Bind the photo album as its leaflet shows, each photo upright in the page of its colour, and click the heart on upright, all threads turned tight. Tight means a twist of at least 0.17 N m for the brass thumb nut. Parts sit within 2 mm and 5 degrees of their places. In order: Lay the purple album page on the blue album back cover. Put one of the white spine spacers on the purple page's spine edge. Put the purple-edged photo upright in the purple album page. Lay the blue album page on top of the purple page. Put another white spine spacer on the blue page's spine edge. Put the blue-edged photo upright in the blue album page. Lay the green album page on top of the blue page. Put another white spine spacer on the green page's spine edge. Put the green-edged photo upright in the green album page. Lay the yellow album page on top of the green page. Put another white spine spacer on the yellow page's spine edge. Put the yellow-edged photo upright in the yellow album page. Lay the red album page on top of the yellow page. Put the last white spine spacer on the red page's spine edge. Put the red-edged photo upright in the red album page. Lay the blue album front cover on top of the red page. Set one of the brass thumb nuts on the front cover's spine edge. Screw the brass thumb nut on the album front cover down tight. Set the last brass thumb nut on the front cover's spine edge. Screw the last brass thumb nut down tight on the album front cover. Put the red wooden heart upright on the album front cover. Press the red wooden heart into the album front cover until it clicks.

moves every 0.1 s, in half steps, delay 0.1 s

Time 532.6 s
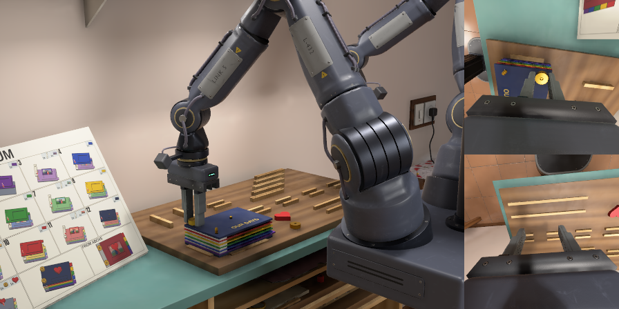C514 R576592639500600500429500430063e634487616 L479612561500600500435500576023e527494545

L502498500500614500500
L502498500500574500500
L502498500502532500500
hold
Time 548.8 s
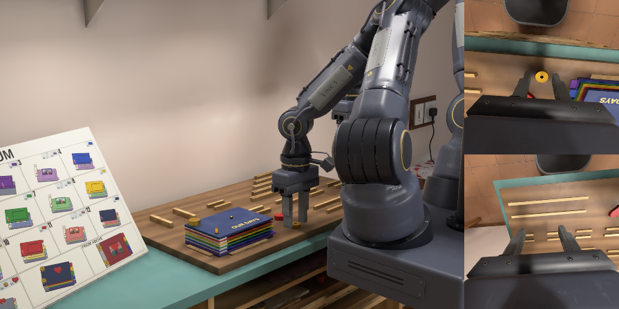C514 R576592639500600500429500430063e634487616 L535623584500600500428500431040e586507566

L500506498500500500460
hold
hold
hold
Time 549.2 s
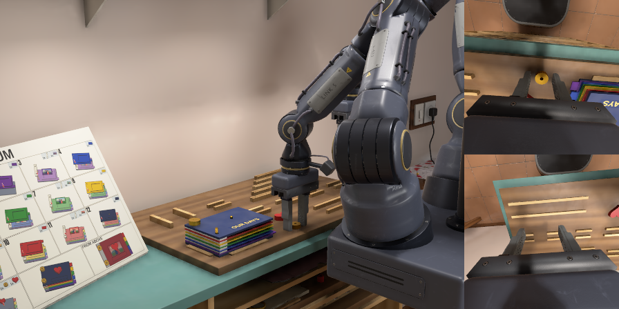C514 R576592639500600500429500430063e634487616 L535624584500600500428500431040e585507567

hold
hold
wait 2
L501476496
L499450496500496500500
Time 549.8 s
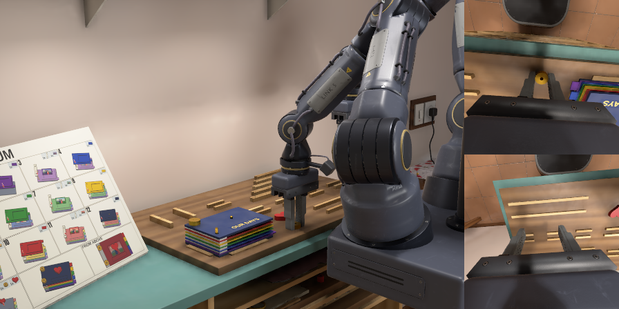C514 R576592639500600500429500430063e634487616 L535624584500600500428500431024e585507567

L495426493500478500500e531476463
R497498494500500500497 L486414486500456500500e535480463
R484502484 L465426468500436500500e515488478
R466508470 L445450449500426498500e490498499
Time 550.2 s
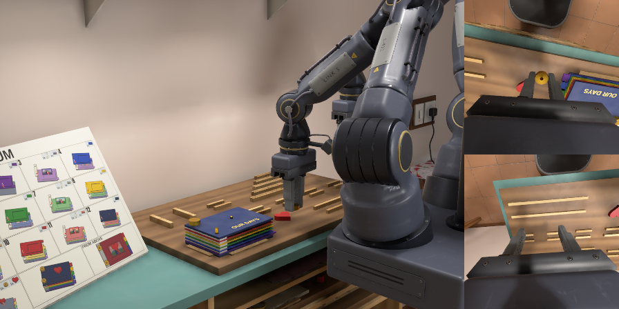C514 R576592639500600499429500430063e634487616 L534610583500600500439500420024e590503560

R443512451 L431476439500418498500e470506520
R427516437 L429492437500418500500e460512534
R415518427 L433502439498420500500e455516539
R406522420 L433502441500420500500e447520540
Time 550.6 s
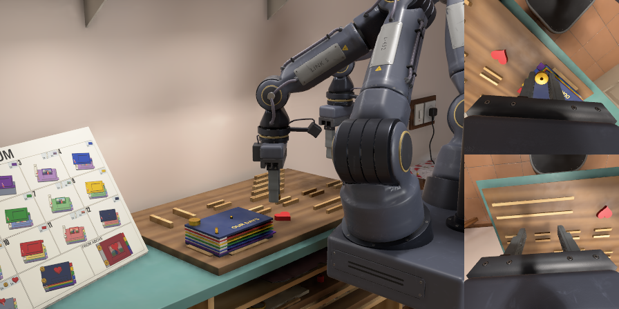C514 R565595630500600499429500430060e626488618 L521604572500600500491500400024e586503562

R404524416 L433502441500422500500
R401524413 L431502437500418500500
R406524418 L431502439498422500500
R410530422 L431504439498424502500e422528531
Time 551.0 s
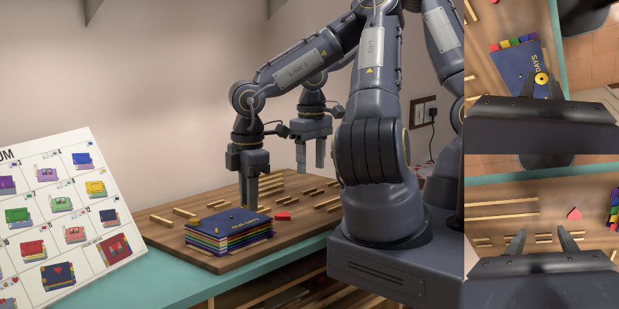C514 R545600614500600500428500430060e606493618 L507604560501600501547500412024e573506570

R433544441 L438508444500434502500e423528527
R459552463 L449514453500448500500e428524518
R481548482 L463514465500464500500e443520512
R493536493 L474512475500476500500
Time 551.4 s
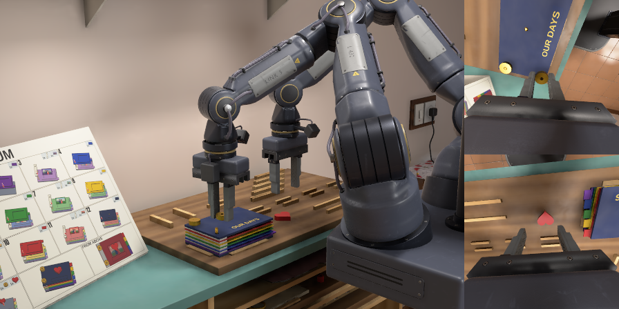C514 R530609601501600500429500430060e589500614 L493606548500600500583500444024e557511575

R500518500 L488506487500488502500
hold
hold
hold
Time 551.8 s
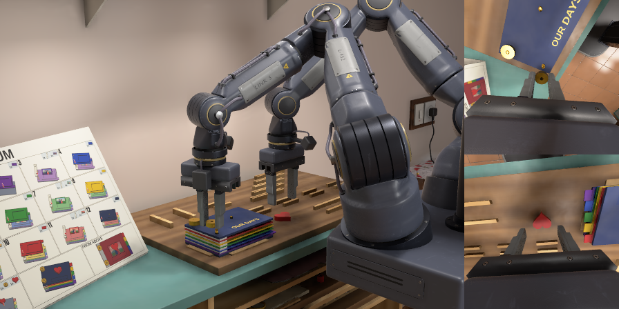C514 R529614601500600500429500430060e585502614 L489608545500600500589500454024e551513576

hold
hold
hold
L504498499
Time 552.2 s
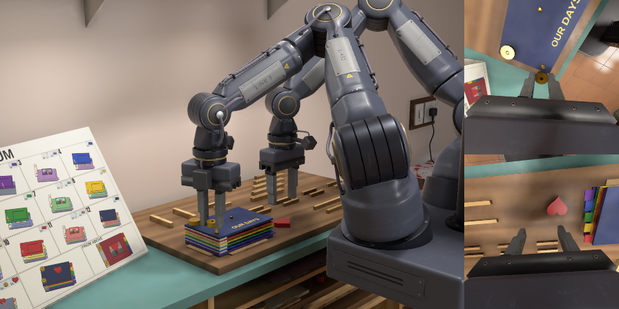C514 R529614601500600499429500430060e585502614 L489608545500600500589500454024e552513576

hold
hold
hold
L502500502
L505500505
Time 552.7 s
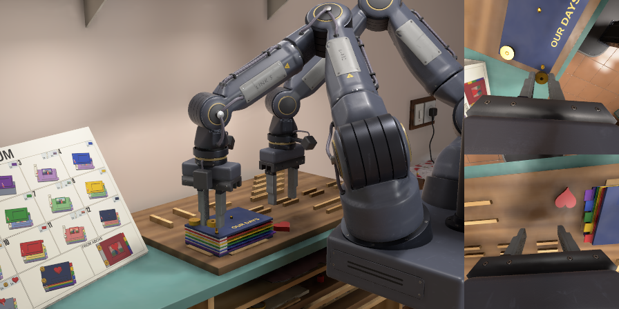C514 R529614601500600499429500430060e585502614 L490608545500600500589500454024e552513576

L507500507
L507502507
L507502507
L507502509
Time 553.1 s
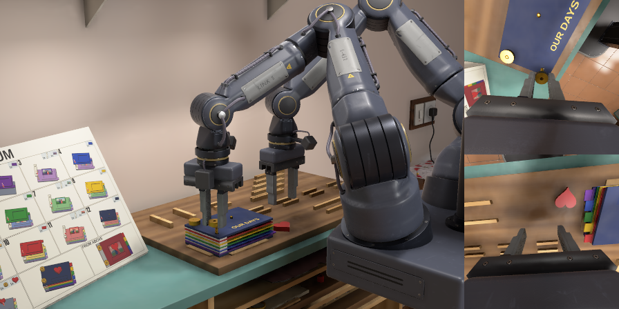C514 R529614601500600499429500430060e585502614 L491609547500600500589500454024e553514576

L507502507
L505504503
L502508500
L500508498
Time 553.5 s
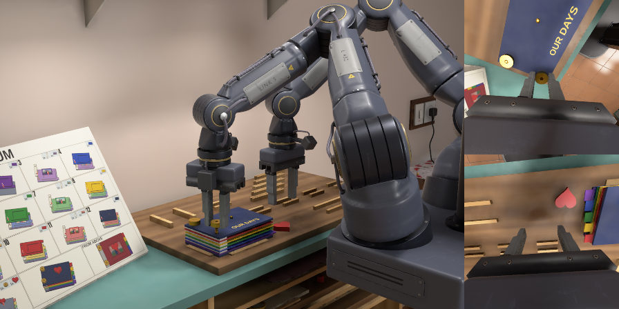C514 R529614601500600499429500430060e585502614 L491610549500600500589500454024e554514577

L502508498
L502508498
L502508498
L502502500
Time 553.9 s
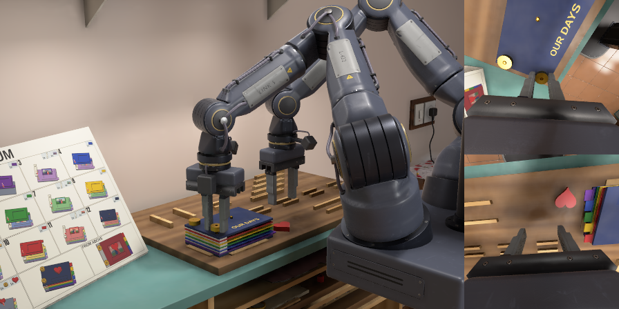C514 R529614601500600499429500430060e585502614 L491612548500600500589500454024e553515577

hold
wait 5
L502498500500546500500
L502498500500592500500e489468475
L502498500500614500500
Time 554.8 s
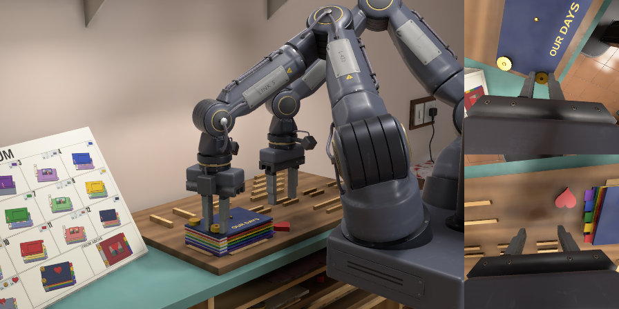C514 R529614601500600499429500430060e585502614 L491612548500600500583500444024e553514576

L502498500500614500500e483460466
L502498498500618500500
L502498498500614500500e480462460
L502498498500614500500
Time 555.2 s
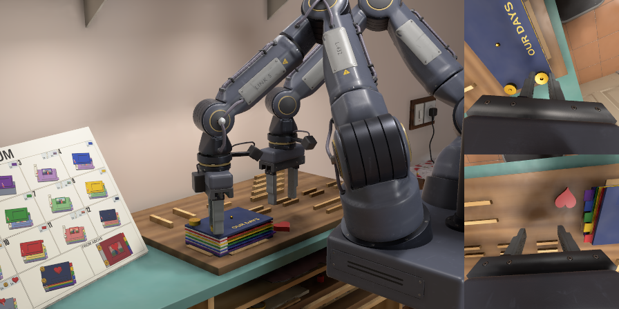C514 R529614601500600499429500430060e585502614 L491612548500600500515500401024e549505569

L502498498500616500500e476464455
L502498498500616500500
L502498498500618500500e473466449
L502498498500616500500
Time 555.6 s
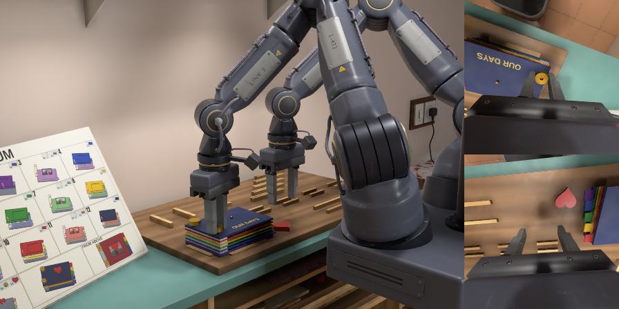C514 R529614601500600499429500430060e585502614 L491612549500600500437500422024e545497559

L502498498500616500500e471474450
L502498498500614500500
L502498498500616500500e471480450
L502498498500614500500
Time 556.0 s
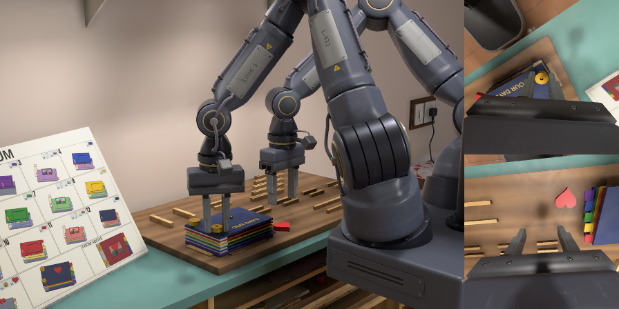C514 R529614601500600499429500430060e585502614 L491612548500600500400500495024e539491548

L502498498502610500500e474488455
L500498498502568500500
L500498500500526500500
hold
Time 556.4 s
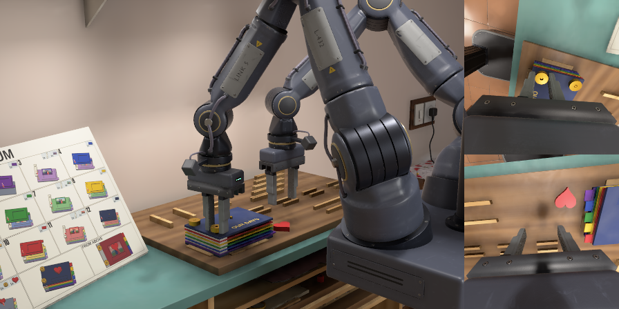C514 R529614601500600499429500430060e585502614 L491612548500600500420500561024e534488539

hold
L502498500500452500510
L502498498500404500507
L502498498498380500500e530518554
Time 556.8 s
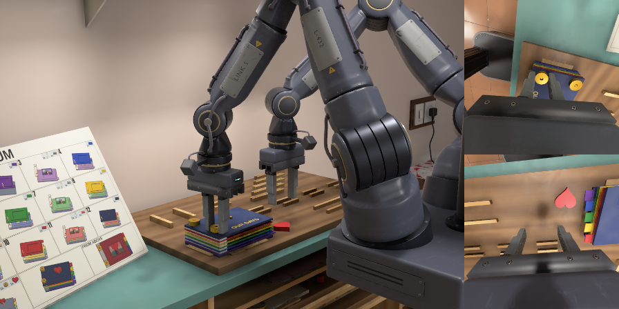C514 R529614601500600499429500430060e585502614 L491612548500600500415500553024e534488540

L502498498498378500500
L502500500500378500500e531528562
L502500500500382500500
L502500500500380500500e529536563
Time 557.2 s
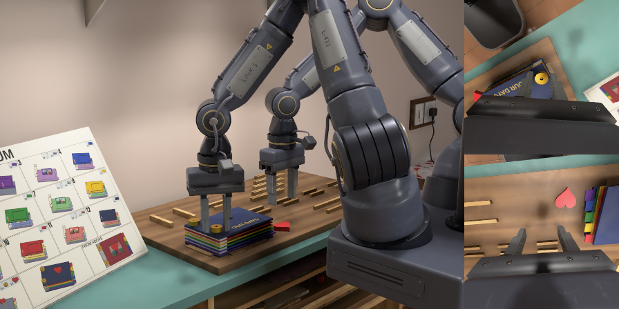C514 R529614601500600499429500430060e585502614 L491612548500600500404500471031e540492551

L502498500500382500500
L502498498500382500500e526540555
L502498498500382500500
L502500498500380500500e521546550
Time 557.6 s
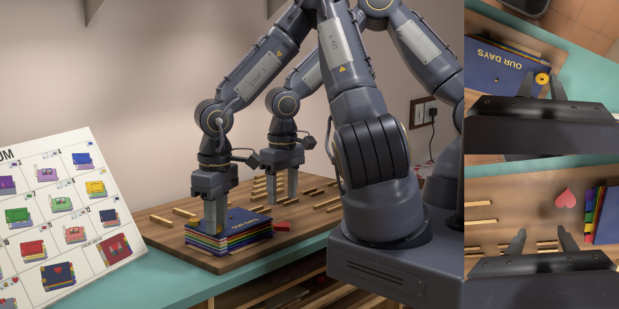C514 R529614601500600499429500430060e585502614 L491612548500600500460500408031e546499563

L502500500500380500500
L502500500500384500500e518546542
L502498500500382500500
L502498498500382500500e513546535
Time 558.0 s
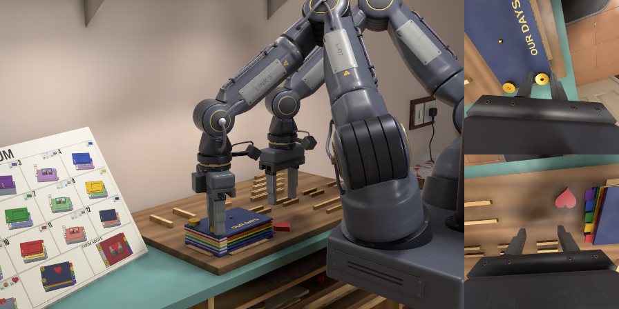C514 R529614601500600499429500430060e585502614 L491612548500600500544500410031e551509572

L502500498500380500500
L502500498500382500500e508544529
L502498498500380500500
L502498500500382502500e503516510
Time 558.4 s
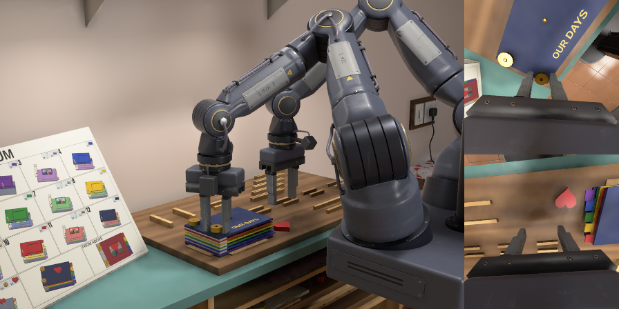C514 R529614601500600499429500430060e585502614 L491612548500600500597500474031e554518579

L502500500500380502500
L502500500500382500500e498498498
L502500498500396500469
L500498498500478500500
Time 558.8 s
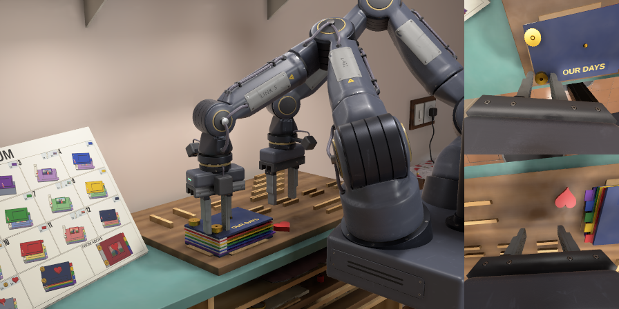C514 R529614601500600499429500430060e585502614 L491612548500600500583500556031e555520581

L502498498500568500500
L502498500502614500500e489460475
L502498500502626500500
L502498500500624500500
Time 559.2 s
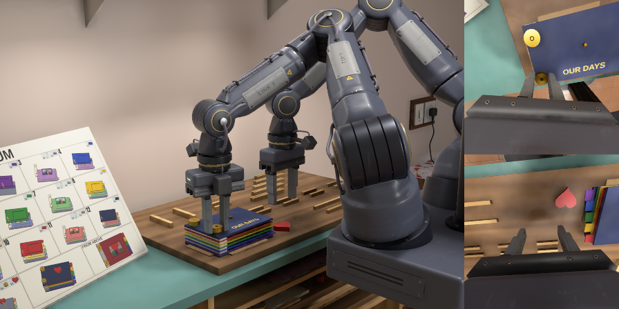C514 R529614601500600499429500430060e585502614 L491612548500600500594500534024e553515577

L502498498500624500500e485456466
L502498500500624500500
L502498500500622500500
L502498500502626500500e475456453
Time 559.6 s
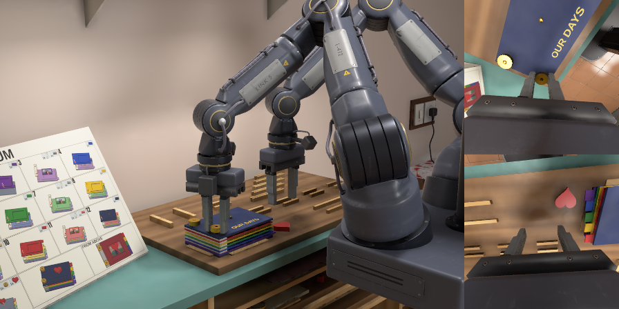C514 R529614601500600499429500430060e585502614 L491612548500600500586500449023e550506570

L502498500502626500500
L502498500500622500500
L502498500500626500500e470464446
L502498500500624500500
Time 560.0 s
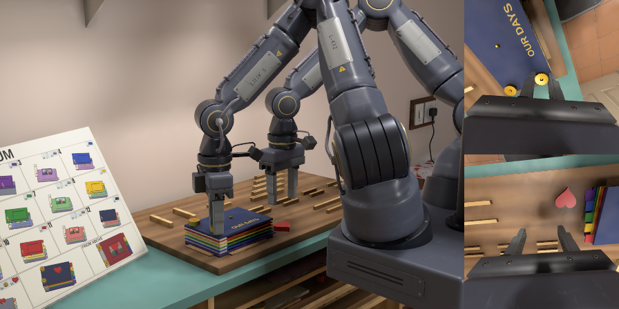C514 R529614601500600499429500430060e585502614 L491612548500600500513500401023e545497560

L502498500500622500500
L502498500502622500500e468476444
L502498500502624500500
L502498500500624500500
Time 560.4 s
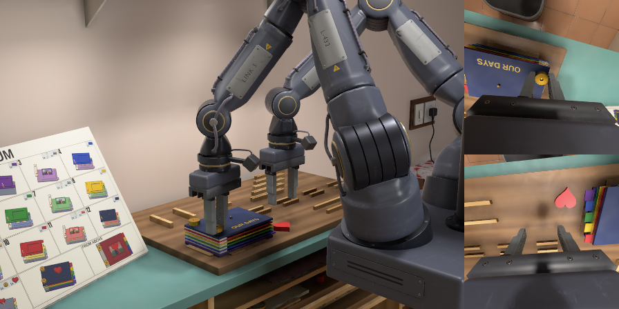C514 R529614601500600499429500430060e585502614 L491612548500600500431500428023e538491548

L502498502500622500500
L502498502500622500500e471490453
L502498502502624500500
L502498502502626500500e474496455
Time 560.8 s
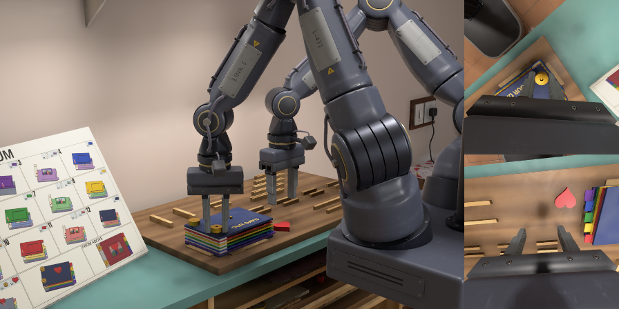C514 R529614601500600499429500430060e585502614 L491612548500600499400500508023e532487537

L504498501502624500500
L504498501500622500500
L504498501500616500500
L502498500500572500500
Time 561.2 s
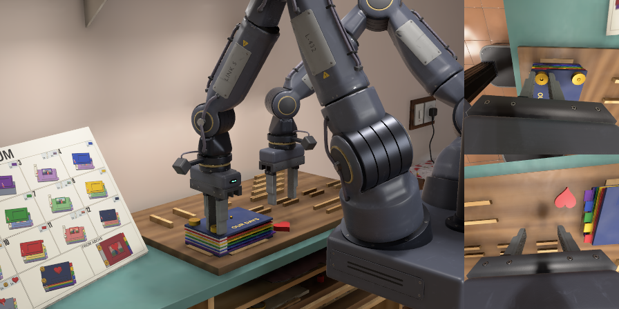C514 R529614601500600499429500430060e585502614 L491612548500600500445500583023e527487527

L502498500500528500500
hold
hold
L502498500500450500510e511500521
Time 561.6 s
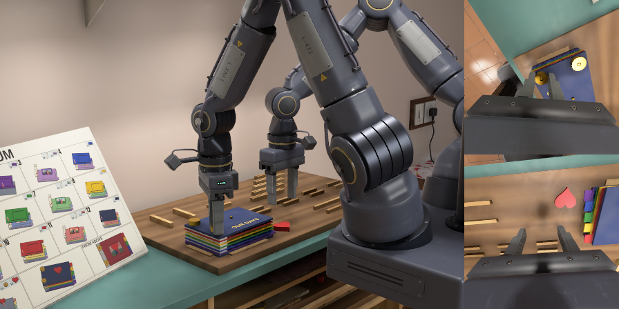C514 R529614601500600499429500430060e585502614 L491612548500600500475500597023e525487524

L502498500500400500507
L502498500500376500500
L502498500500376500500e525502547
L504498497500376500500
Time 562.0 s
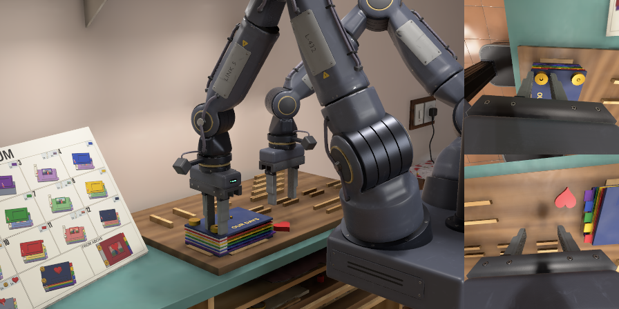C514 R529614601500600499429500430060e585502614 L491612548500600500426500568033e528487529

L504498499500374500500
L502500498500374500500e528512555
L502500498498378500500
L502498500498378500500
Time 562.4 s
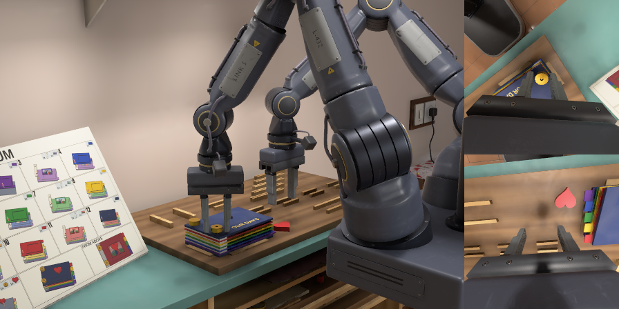C514 R529614601500600499429500430060e585502614 L491612548500600500401500484030e534488539

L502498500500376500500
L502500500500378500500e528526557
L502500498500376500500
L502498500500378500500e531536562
